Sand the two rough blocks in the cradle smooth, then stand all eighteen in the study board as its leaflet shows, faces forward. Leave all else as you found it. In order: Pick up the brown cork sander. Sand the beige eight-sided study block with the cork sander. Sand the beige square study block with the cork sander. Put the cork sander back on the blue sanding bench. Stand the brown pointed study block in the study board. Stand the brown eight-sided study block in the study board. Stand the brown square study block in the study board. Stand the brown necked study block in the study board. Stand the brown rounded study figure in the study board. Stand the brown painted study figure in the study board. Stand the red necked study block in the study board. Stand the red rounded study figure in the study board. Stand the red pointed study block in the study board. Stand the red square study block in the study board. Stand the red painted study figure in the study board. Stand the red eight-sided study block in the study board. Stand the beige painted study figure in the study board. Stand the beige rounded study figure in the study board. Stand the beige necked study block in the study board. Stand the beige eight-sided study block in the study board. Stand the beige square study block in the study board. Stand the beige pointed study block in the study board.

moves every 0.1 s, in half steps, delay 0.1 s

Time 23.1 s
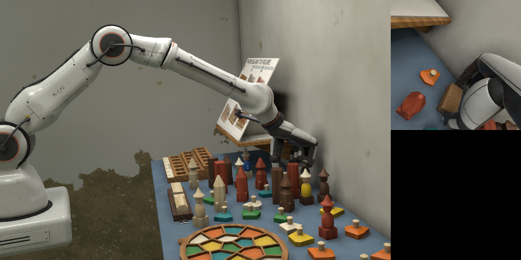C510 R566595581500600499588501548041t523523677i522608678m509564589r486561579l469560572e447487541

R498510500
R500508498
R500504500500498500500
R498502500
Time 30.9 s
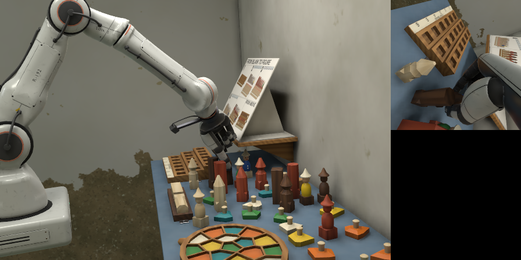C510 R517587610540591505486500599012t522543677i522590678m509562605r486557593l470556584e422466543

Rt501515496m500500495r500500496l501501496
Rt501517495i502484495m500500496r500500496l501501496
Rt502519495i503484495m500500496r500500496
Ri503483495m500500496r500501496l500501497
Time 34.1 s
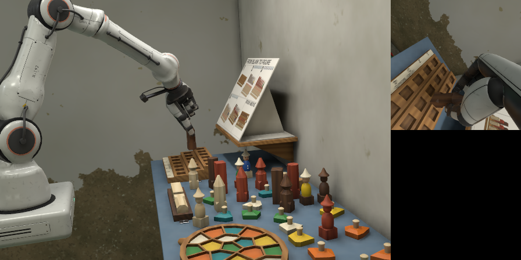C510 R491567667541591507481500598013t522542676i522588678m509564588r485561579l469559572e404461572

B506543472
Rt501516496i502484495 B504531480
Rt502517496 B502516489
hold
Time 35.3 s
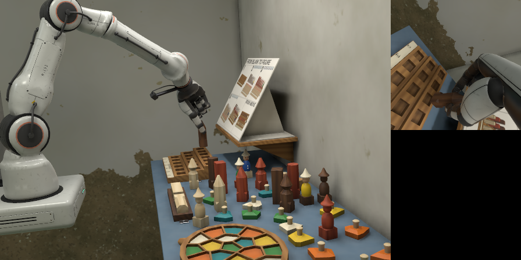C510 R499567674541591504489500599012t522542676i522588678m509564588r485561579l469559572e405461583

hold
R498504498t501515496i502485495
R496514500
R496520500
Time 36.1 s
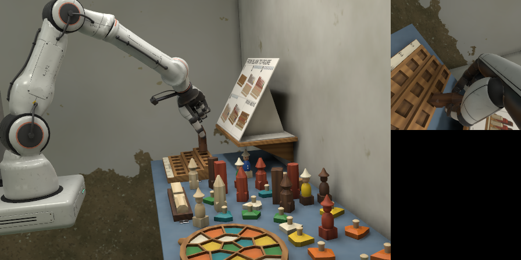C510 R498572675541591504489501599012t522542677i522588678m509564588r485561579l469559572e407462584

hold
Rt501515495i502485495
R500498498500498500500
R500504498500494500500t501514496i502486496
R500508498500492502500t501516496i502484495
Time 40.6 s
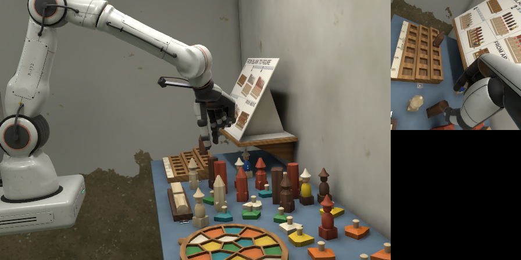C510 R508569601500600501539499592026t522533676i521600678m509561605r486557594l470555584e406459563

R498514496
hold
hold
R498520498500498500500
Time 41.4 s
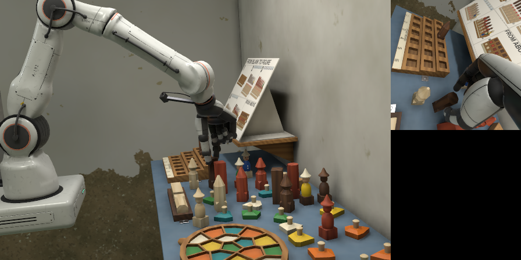C510 R507579601500600500538500593026t522533676i521600678m509561605r486557594l470555584e411461563

R498506500
hold
hold
Rt500504500i500496500
Rt500510500i500491500
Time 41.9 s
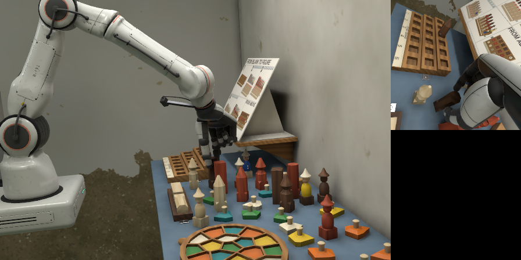C510 R507580601500600500538500593024t522535676i521599678m509561605r486557594l470555584e411461563

Rt499511500i500490500
Rt500499500i500501500
Rt500504499i500495499m500500499r500500499l500500499
Rt501511497i502489497m500500496r500500496l501501497
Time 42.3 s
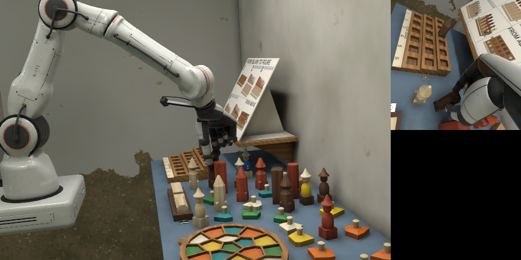C510 R507580601500600500538500593014t522541676i522593677m509562604r486557593l470555584e411461563

Rt502520495i503480495l501501496
Rm500500495r500500496l501501496
Rm500500495r500500496l501501496
Rr500500496
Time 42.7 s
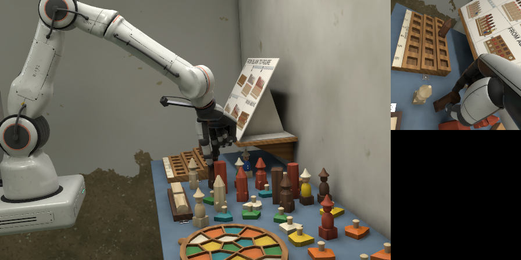C510 R507580601500600500538500593011t522544676i523590677m509562599r486557588l470557579e411461563

Rm500500496r499501496l500501497
Rm500500496r499501496l500501497
hold
R498484500m500500496r500501496l500501497
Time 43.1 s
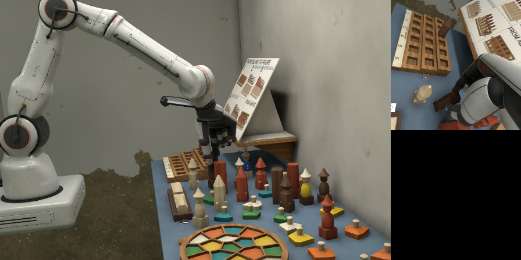C510 R507580601500600500538500593011t522544676i523590677m509562594r486558584l470558576e411461563

R498458500
R498430506m500501497r500501497l500501497
R496408516500502500500m500502498r500502498
R494400532500504500500
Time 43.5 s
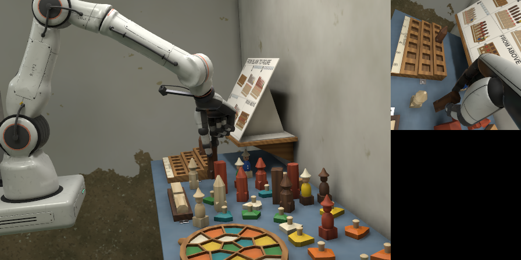C510 R507564604501600500539499592012t522544676i523590677m510563590r486560580l469559572e405459563

R493404546500504500500
R491412562500504502500
R491424576500506502500
R489440586500508500500
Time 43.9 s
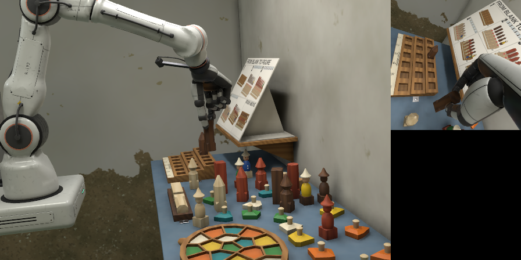C510 R505546619500600500543500590012t522544676i523590677m510564590r486560580l469559572e398456566

R487452594500510498500
R485462600502510498500
R485472602502508500500
R487480602502508500500
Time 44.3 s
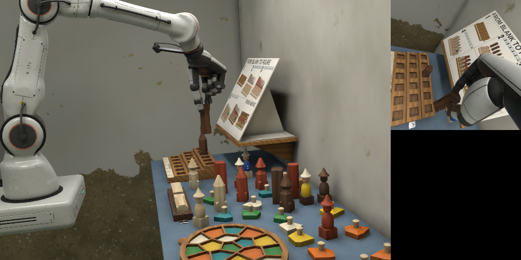C510 R503539638500600499549501587012t522544676i523590677m510564590r486560580l469559572e396456570

R487488606502510498500
R485494606502510498500
R485500604504510498500
R487510602504510498500
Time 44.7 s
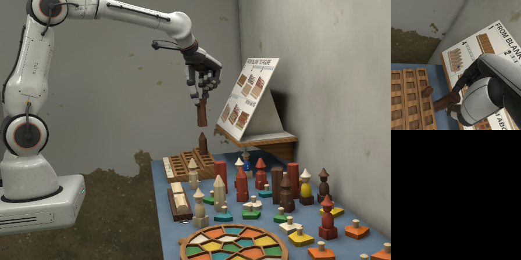C510 R500539665500600499557501582012t522544676i523590677m510564590r486560580l469559572e399458577

R487522602502508498500
R489542592502508498500
R491564578502508498500
R493580554
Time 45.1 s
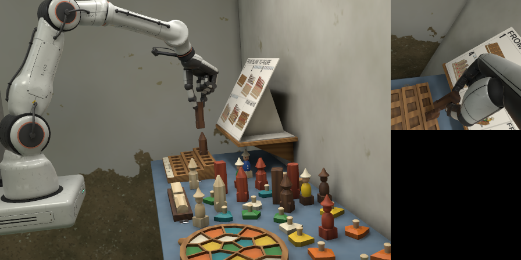C510 R498547682500600498561501579012t522544676i523590677m510564590r486560580l469559572e405462587

R494588530504502498500
R496578510
R498556500
R500530496
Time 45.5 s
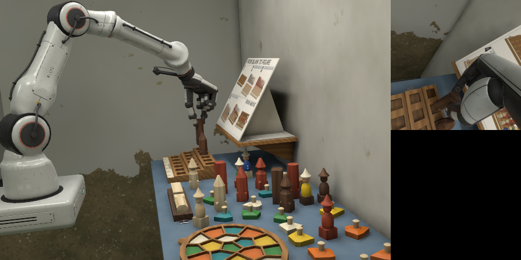C510 R497564688500600500562500579012t522544676i523590677m510564590r486560580l469559572e408465592

R500510494
hold
hold
Rt503517495m500500499r499501499
hold
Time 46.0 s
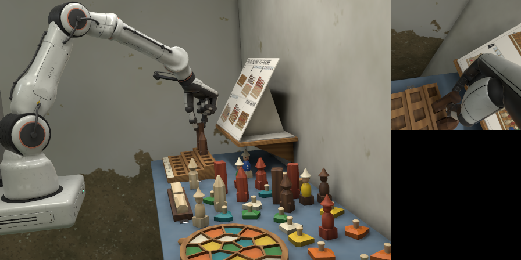C510 R498565687501600500562500579012t522544676i523590677m510564589r486561580l469559572e409466592

hold
R498498496
hold
hold
hold
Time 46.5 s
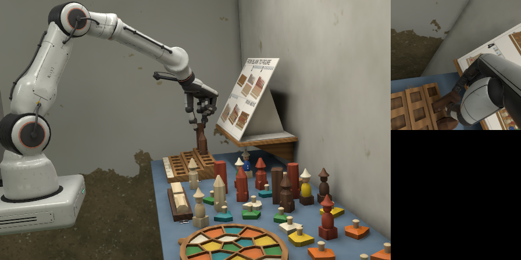C510 R498565687501600500562499579012t523544676i523590677m510564589r485561579l469559572e409465591

R498504498500498498500
R498510496500496498500
R498510496
R500508498
R500508498
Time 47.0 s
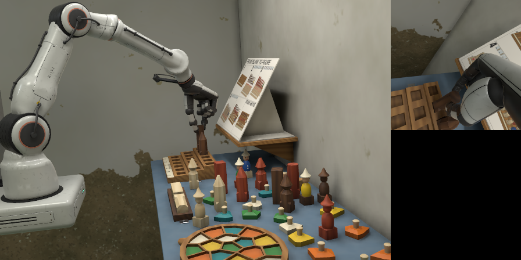C510 R498568687501600500560499580012t523544676i523590677m510564589r485561579l469559572e409466592

R498510498
R498510498
R498510498
R498508498
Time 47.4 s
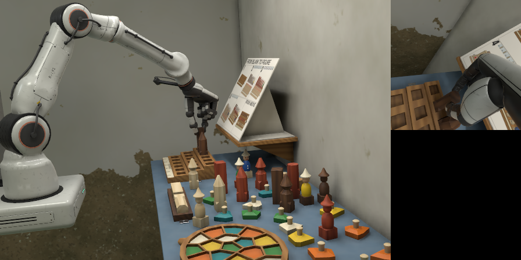C510 R498571687501600500560499580012t523544676i523590677m510564589r485561579l469559572e410466592

R498504498
R498500498
hold
hold
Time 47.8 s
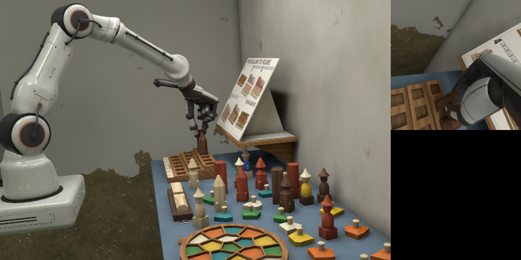C510 R498572687501600500560499580015t523542676i522593678m510564589r485561579l469559572e410467593

R498498498t501508498i501492498
Rt501500500i500499500
Rt500499500i500501500
Rt500498500i500502500
Rt500498500i500502500
Rt500498500i500502500
Rt500494500i500505500m500499506r500498505l501498505
Rt499494500i499505500m500499508l500498505
Rt499495500m499501510r500498510l501497509
Rt499497501m499500509r500498507
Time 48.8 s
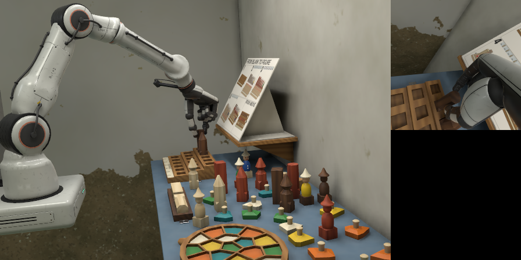C510 R498572687501600500560499580024t522535676i522598678m509563596r486559585l469557577e410467593

R500484496m499499507r500500505l501500504
R500462496m500498506r500500503l501500502
R504448484500504498500m500500503r500500503l501500503
R510448460500510500500m500500502
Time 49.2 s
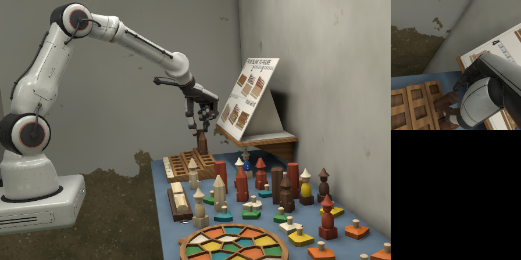C510 R498566686502600500561499579026t522533677i522599678m509561604r486558591l470556583e408465591

R515460432500516500500r500499502
R519478410500520500500
R519492398500524502500
R519498396498524502500
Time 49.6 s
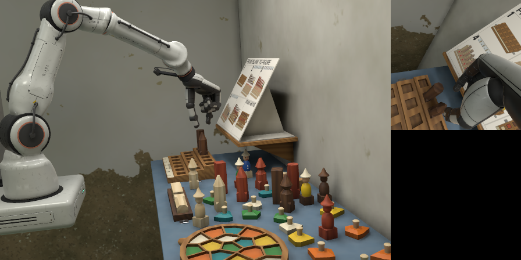C510 R502560668502600501572498569026t522533677i522599678m509561605r486557593l470556584e403460582

R519500396498524500500
R519500396498524500500
R519498394498524500500
R521498396498524500500
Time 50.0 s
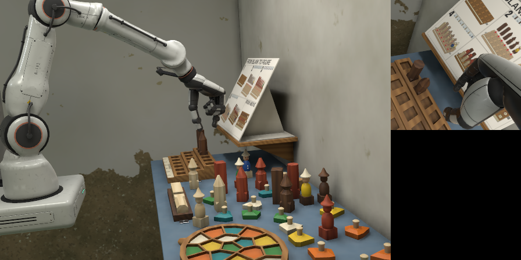C510 R507560646501600501584498555026t522533677i522599678m509561605r486557593l470556584e397457574

R523500396498524500500
R527500398496524502500
R531500396496526502500
R535500400498526500500
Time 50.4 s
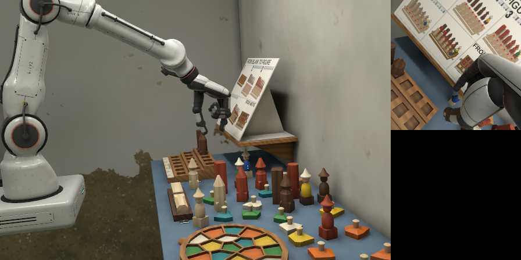C510 R512560626501600501591499540026t522533677i522599678m509561605r486557593l470556584e395456569

R539498402498524500500
R541498404496524500500
R547498403496526500500
R551500405498526498500
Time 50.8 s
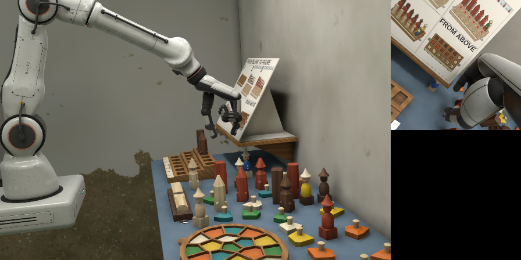C510 R521560605500600500597500523026t522533677i522599678m509561605r486557593l470556584e397456567

R553500407498524498500
R553498409498524500500
R555498409498524500500
R557500409498526498500
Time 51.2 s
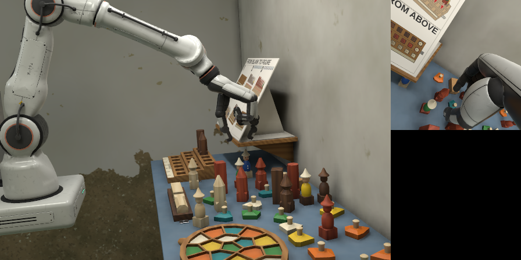C510 R532560585500600501600500504026t522533677i522599678m509561605r486557593l470556584e404458565

R557502411498526498500
R555502409498524498500
R551512413498522498500
R545528419498522498500
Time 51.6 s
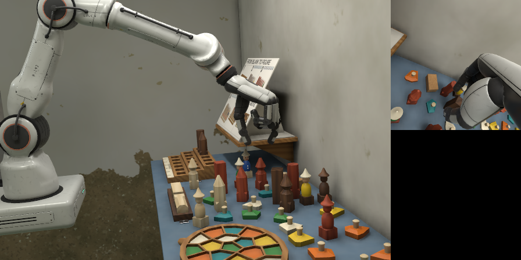C510 R546561564500600501599500484026t522533677i522599678m509561605r486557593l470556584e414462562

R531540440498518498500
R516542466498510498500
R506530486
R500514496
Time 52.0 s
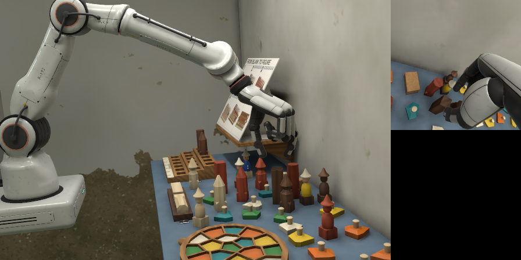C510 R551569555500600501597501475026t522533677i522599678m509561605r486557593l470556584e421466560

hold
hold
hold
hold
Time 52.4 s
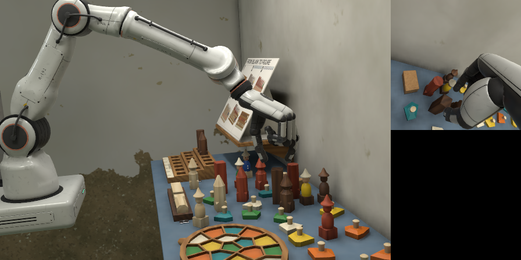C510 R551570555500600500597500475026t522533677i522599678m509561605r486557593l470556584e421466560

hold
R498500500
hold
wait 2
R498510500
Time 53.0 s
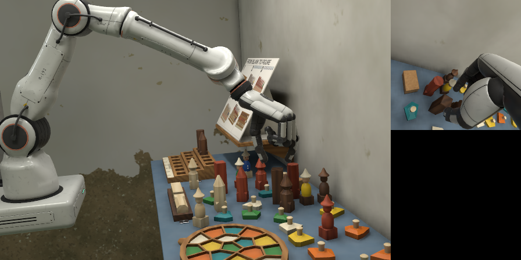C510 R551570555501600500597500475026t522533677i522599678m509561605r486557593l470556584e421466560

R498524500
R498536500
R500536500
R498530500
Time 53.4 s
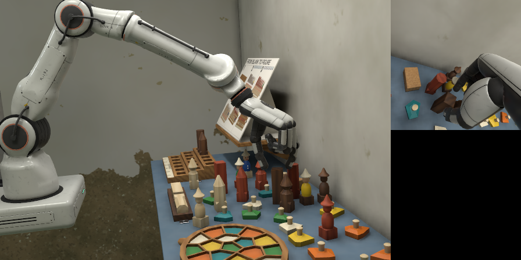C510 R551577555500600500597500475026t522533677i522599678m509561605r486557593l470556584e424468560

R498522500
R498510500
hold
hold
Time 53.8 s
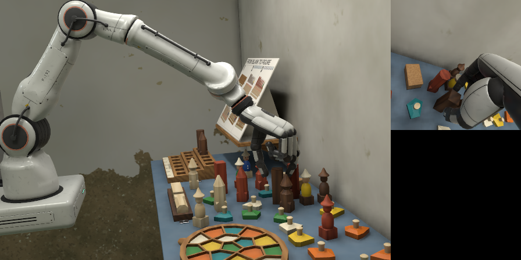C510 R551581555500600500597500475026t522533677i522599678m509561605r486557593l470556584e425468560

Rt500504500
Rt500510500i500493501
Rt500511500i500490501
Rt499505500i500489500
Rt500504499i500494499
